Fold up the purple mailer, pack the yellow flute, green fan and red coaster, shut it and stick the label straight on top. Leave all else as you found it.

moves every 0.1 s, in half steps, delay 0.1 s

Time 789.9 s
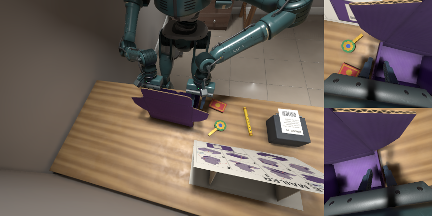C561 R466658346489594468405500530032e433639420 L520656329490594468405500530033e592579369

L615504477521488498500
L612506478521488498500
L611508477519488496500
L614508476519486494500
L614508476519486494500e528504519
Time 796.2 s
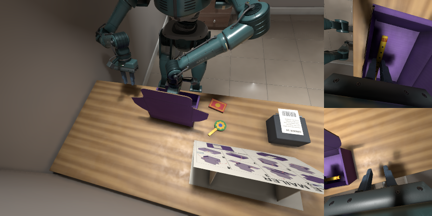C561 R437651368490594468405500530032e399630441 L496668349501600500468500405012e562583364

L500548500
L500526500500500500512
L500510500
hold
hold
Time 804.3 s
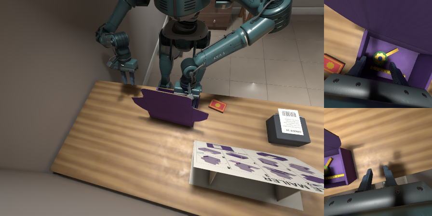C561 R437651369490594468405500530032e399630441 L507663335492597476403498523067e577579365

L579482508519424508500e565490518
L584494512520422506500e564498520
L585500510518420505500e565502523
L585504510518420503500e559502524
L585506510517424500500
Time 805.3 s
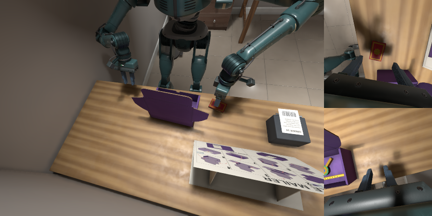C561 R437651369490594468405500530032e399630441 L549659341500600499448499415084e608578378

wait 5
L499500502
hold
hold
hold
L500538500
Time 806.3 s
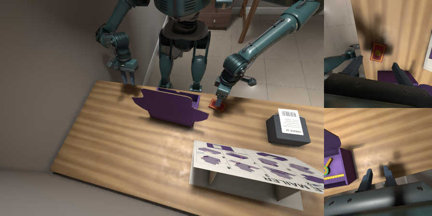C561 R437651369490594468405500530032e399630441 L550659341500600500448500415084e609579378

L501574503500502500500e483524486
L502590504e481530485
L502584501e486540488
L502560501e495540494
L500532500e499526497
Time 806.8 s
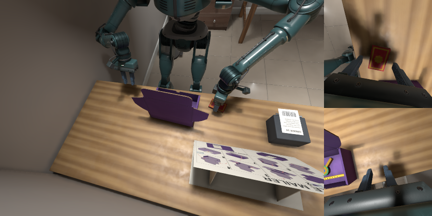C561 R437651369490594468405500530032e399630441 L550676341500600500447500415084e606585375

L500510500
hold
hold
L500500500500502500464
hold
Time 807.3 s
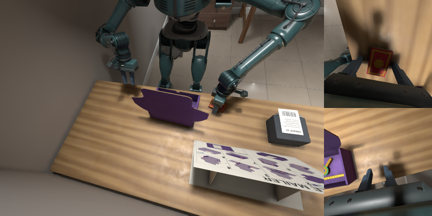C561 R437651369490594468405500530032e399630441 L550680341500600500447500415084e605589375

hold
hold
hold
hold
hold
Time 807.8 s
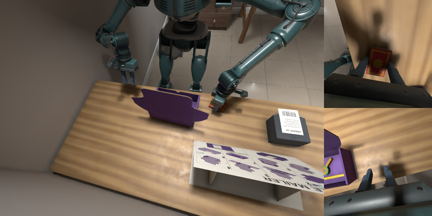C561 R437651369490594468405500530032e399630441 L550680341500600500446500416053e605589375

hold
L494452498500508500500
L484406499500520500500
L462394498500538500500
L441412498500554500500e467460484
L417438496500562500500
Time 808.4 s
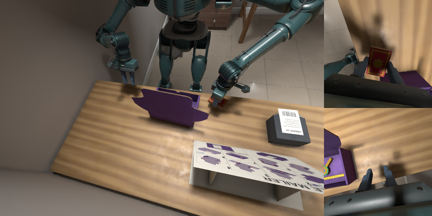C561 R437651369490594468405500530032e399630441 L546665341500600500434500425052e606583376

L400460497500564500500
L387480498500564500500
L386492496500564500500
L386500496500564500500e397504473
L386500496499564502500e399504481
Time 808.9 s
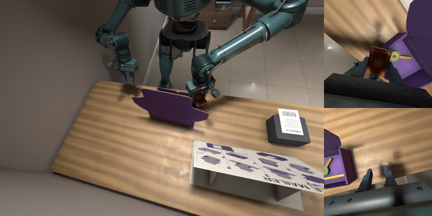C561 R437651369490594468405500530032e399630441 L519655340501600500403501475052e585580367

L386502496499564502500e394512488
L387502498499560502500e394520495
L386500496499542502500e395516505
L395498498499522502500
L434500501499510502500
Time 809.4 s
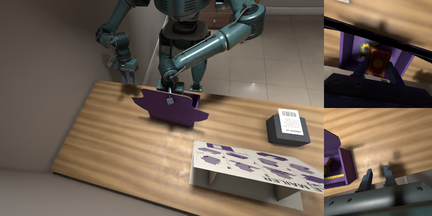C561 R437651369490594468405500530032e399630441 L488655339500600500404500527052e556583365

L478502500
hold
hold
hold
hold
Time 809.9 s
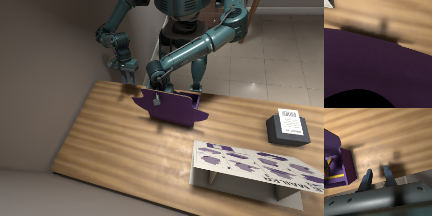C561 R437651369490594468405500530032e399630441 L480655339500600500405500532052e548585366

L503528499
L503556499
L502570501
L501570503
L502570501e489534505
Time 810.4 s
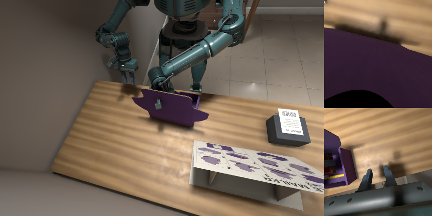C561 R437651369490594468405500530032e399630441 L480664339500600500405500531052e547590366

L500566500
L500546500
L499526502500500500512
L500510500
hold
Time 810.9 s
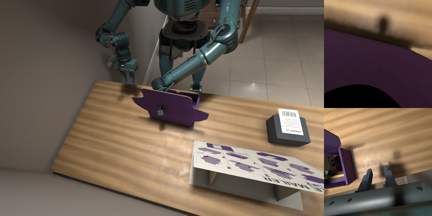C561 R437651369490594468405500530032e399630441 L480679339500600500405500531056e545598367

hold
hold
hold
L503446502
L509394508e529432486
L525376527e551414486
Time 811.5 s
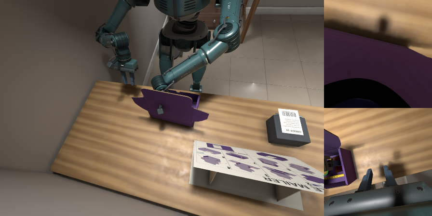C561 R437651368490594468405500530032e399630441 L481675339500600500405500531064e546596367

L544394550
L563416568
L569438577
L547468552
L518490520
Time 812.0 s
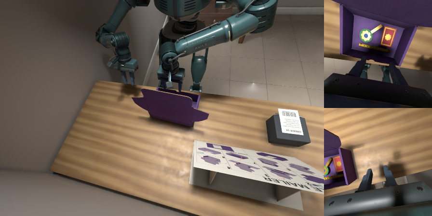C561 R437651369490594468405500530032e399630441 L494648355499600499405500532064e565577365

hold
hold
hold
B502504502
B504510506
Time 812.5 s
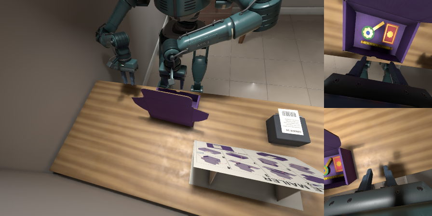C561 R437651369490594468405500530032e399630441 L495648356500600500405500531064e567576365

L501502498 B507518510
B509524513
B512529515
B513532517
B513533518
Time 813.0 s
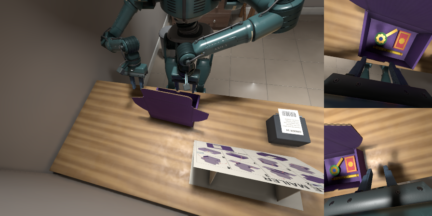C561 R451651357491594467403500526032e409630430 L510648347500600500404500527064e580577360

B513533518
B512531517
B511527515
B509522512
B506515509
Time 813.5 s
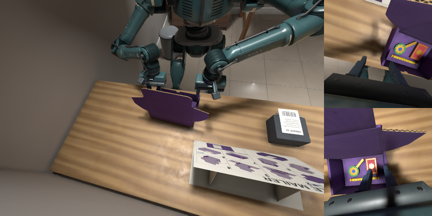C561 R473651343493594467402500520032e427630412 L532648336500600500402500521064e601577354

B503508505
hold
hold
hold
hold
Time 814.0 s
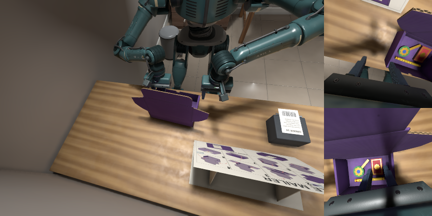C561 R476651340494594467402500519032e431630407 L536648334500600500402500520064e607577352

hold
R515500510504502498538e500492493 L501496484509474518466
R528500522507506497500e500486486 L502492470519446535500
R536500525508506498500e501482481 L507492461526434540500
R536502525509506497500e504482481 L506490463530436538500
R533502526509506497500e505482479 L503488463535438537500
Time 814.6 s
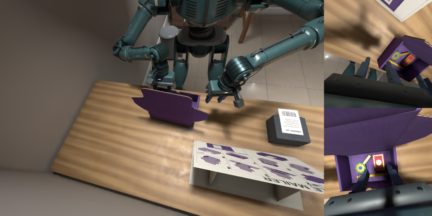C561 R482651344494595471402500522056e431628405 L537647329478597508403479487040e616581354

R535500527509506497500e505482479 L504488462541440536500
R536500525509506497500e508482478 L506488460545444533500
R535502524509506497500e509482480 L504488462549448531500
R533504526511506498500e510482478 L500488461553450529500
R533506526511506498500e510482478 L497488459558454528500
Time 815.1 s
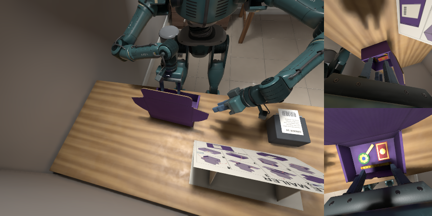C561 R491652351495598479404501527070e433623400 L538644319441578521435470430030e626592357

R532514524508506498500e507484483 L490488454559460526500
R528520519507506497500e506488487 L485488451555466523500e459552493
R516520511e502492494 L481492450534480514500e446544490
R507518505e497494498 L480500452e431526487
R501516503e497494501 L479500454
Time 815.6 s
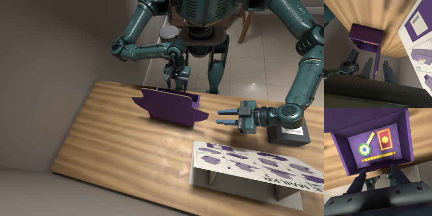C561 R498656356495599486405500532070e434619395 L536640307418550528467500406030e618604355

R499516502e497494501 L479502454
R502514501e497496501 L482500456
Re500498500 L489500473500498500500
R501502498
hold
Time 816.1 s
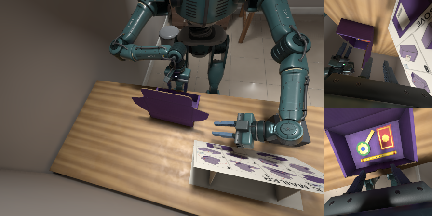C561 R498659357496599486405500532070e434618396 L530640296418550529467500406030e597603352

hold
hold
hold
R499498502
hold
hold
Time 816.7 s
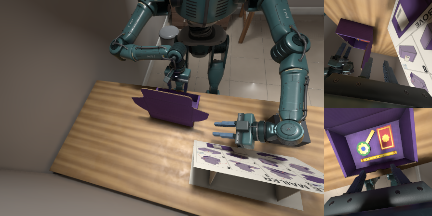C561 R499659357496599486405500532070e433618396 L531641296418550528468500405030e597603352

R500502500 L497500501
R502512504 L484502509
R502522508 L471504517
R501524506 L466506521
R501522503502498501500 L469504520
R500514500 L482502522
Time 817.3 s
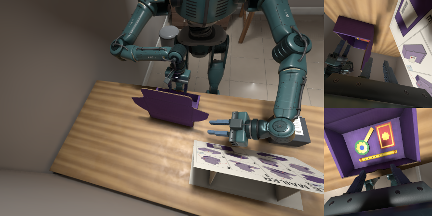C561 R499663358496599486405500532070e433620397 L526641299418550528468500405030e599605352

R500508500500500500500 L500500524500500500510
L507502522
L504502519501500503515
L497500525503500507500
L492500533505500511509
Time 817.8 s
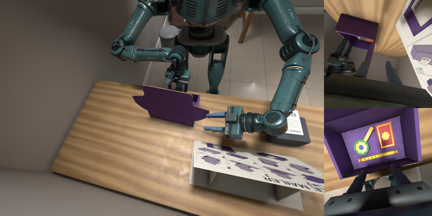C561 R499664358495599486405500532070e433620397 L524642305418550528468500405048e607607354

L481500538505500513500
L470500540506500516508
L457500538506500519500
L447502534506500519504
L447500524506500519500
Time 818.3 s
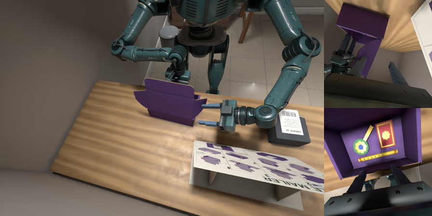C561 R499664358495599487405500532070e433620397 L519642314412537530468500405064e613613356

L451500518506500516500
L457500509504498515500e470534508
L461500507505498513488e467536509
L466502503503500509500
L473500501502500504474
